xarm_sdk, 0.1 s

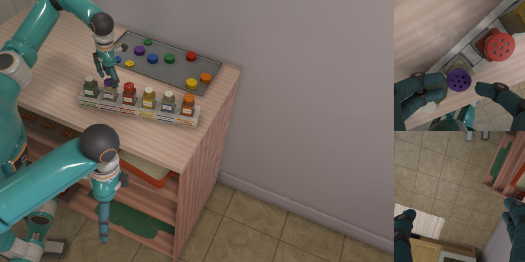R 510 -252 1150, 0 0 -100, 0 100 0, 126, tips 0 -75 146, 12 74 147, -12 74 147. L 374 328 1001, 0 0 -100, 61 -79 0, 40, tips 0 29 129, 12 -28 131, -12 -27 130. Base. Camera 666 -685 1947, 3 65 -76, 100 5 8
right.set_servo_cartesian([509.5, -252.0, 1150.1, 180.0, 0.0, 180.0])
right.set_gripper_position(850)
right.move_thumb(0.0, -74.9, 145.6)
right.move_index(11.5, 73.6, 146.7)
right.move_middle(-11.5, 73.6, 146.7)
left.set_servo_cartesian([373.7, 327.7, 1000.9, -179.9, 0.1, 37.4])
left.set_gripper_position(268)
left.move_thumb(0.0, 29.4, 129.2)
left.move_index(11.5, -27.5, 130.6)
left.move_middle(-11.5, -27.3, 130.5)
base.move(0.0, 0.0, 0.0)

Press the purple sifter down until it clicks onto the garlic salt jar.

left.set_servo_cartesian([373.6, 327.7, 1000.3, -179.9, 0.1, 37.4])
left.set_gripper_position(181)
left.move_thumb(0.0, 18.9, 129.2)
left.move_index(11.5, -19.5, 130.6)
left.move_middle(-11.5, -19.3, 130.5)
base.move(0.0, -0.1, 0.0)
